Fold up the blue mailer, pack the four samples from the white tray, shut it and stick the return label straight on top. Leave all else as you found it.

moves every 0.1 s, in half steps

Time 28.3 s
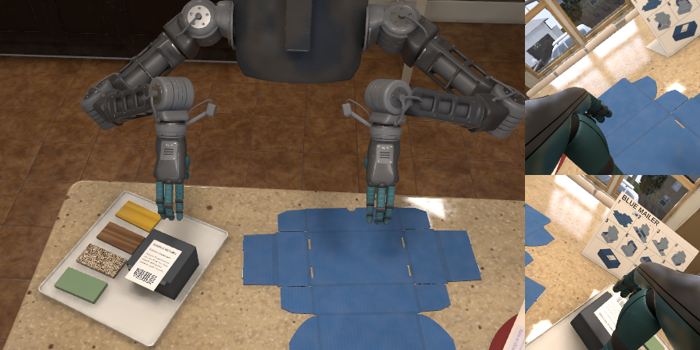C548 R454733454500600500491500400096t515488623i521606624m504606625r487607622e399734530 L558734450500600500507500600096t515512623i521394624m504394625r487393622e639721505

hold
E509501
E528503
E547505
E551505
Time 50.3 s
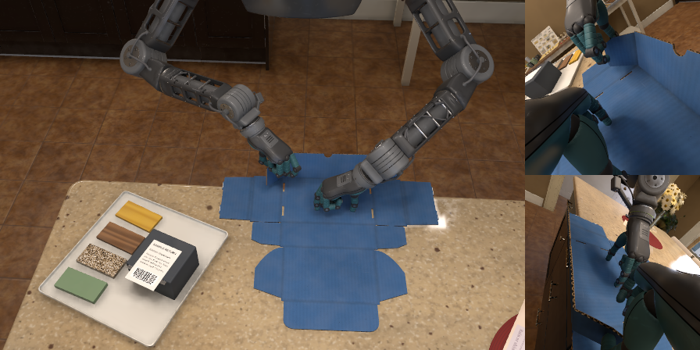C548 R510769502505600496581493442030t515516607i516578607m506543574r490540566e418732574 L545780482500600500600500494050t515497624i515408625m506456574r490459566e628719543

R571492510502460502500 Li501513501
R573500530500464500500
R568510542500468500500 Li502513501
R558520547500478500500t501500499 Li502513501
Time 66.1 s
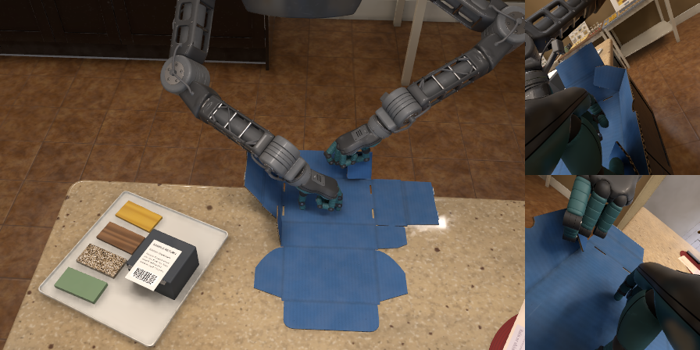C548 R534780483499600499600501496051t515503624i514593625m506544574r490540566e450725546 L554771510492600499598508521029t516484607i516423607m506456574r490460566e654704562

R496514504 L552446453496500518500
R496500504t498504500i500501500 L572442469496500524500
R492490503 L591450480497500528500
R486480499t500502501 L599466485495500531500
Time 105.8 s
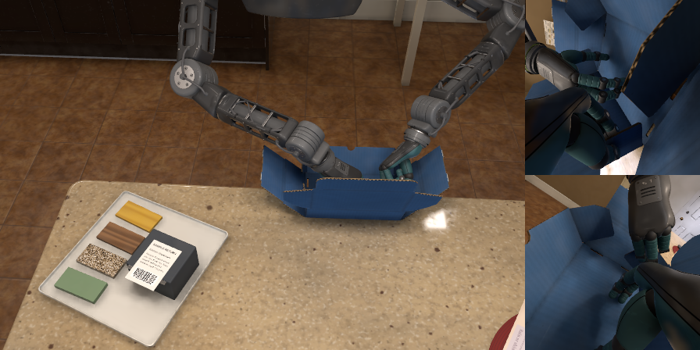C548 R550780491500600500598500479074t516502624i524591625m506592625r490540566e455728548 L585769481516566427598484507000t511462624i522449624m505450625r490457556e661703575

Rt494509500 L517526533504484498500
L512522521
hold
Rm500493501
hold
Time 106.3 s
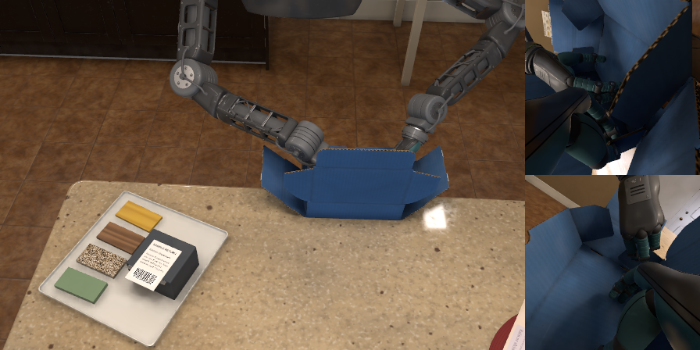C548 R550780491501600500598499479073t515504624i524591625m506592625r490540566e455728548 L585770484519566427598484512000t512462624i522449624m505449625r490457556e661703578

Rt496509500i500498500
R488496505t499514500i500488500m500487500
R484462503t500513500m500488500
R486426503t502509500i500489500m500488500
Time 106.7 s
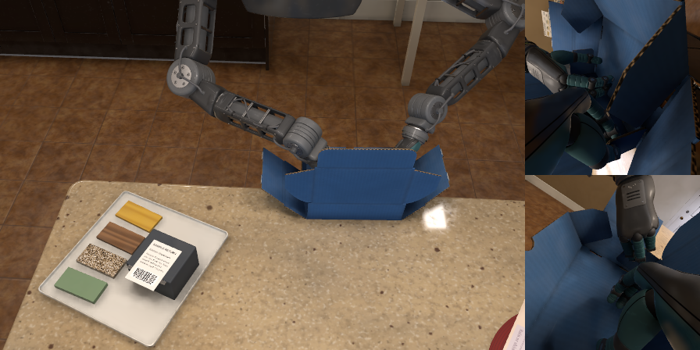C548 R548775491500600500598500479049t514516624i524580625m506581626r490540566e453728547 L585771484519566427598484512000t512462624i522449624m505449625r490457556e661703578

R490404501t501502500i500495500e476468478
R481412514494498505500t501502500i500497500m500495500 L508514503
R469424531487496509500t501507499i500496499m500496499r500500499
R456448552479494514500t500499500i500499500m500499500r499500500 Li498509495m499514492
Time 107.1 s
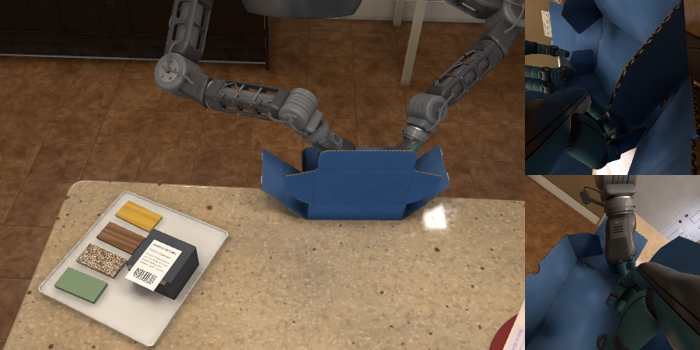C548 R543758494496600493598502480039t515521624i524574625m506575625r490540566e446722545 L586770484520566428598484512000t512462624i522449624m505449625r490457556e661703578

R449472563474492518500t500499500r500500501
R444492569470492521500r500500501
R444496571470490521500
R444496571470490521500
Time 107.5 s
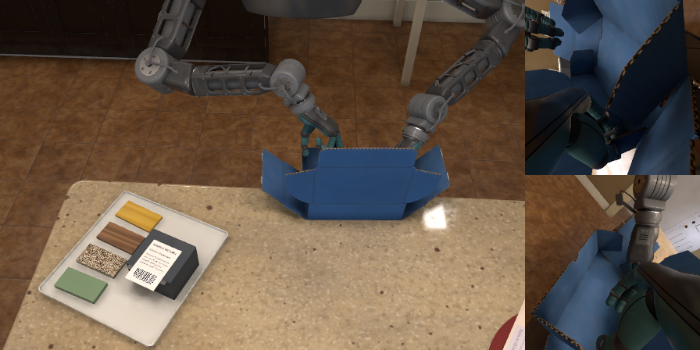C548 R532755507484595472598512485042t515518624i524575626m506575626r490540566e433721549 L586771484519566428598484512000t512462624i522449623m508449625r490457556e661703578

R444496569470492521500
R458498552477494516500 Lt505472488i499508497
R480498526
hold
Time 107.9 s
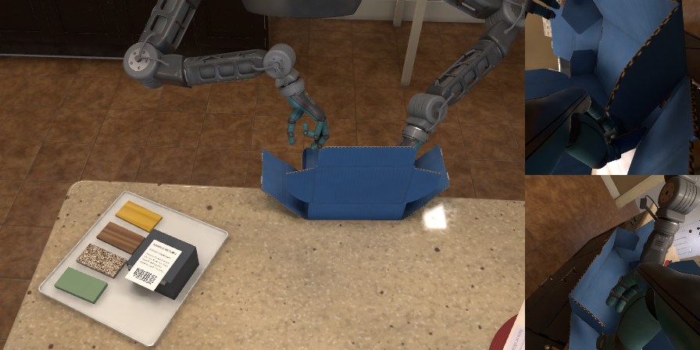C548 R524754515477588459597518486042t515518624i524575626m506575626r490540566e425720553 L586771484519566428598484512000t512462624i522449624m508449625r490457556e661703578

hold
hold
L506516503
Lt505472487m496516491
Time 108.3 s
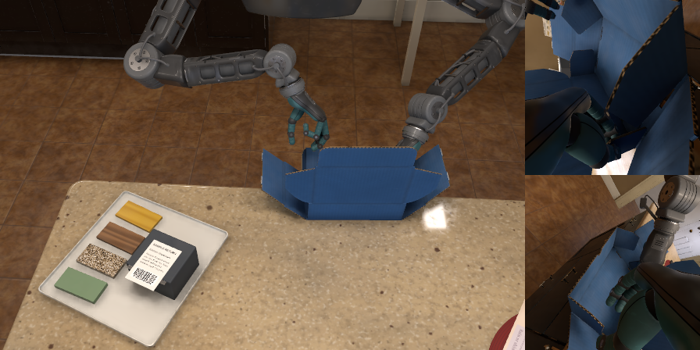C548 R524754514477589460597519486042t515518624i524575626m506575626r490540566e425720553 L586771484519566428598484512000t512462624i522449624m508449625r490457556e661703578

R500502502
R500504502
hold
hold
hold
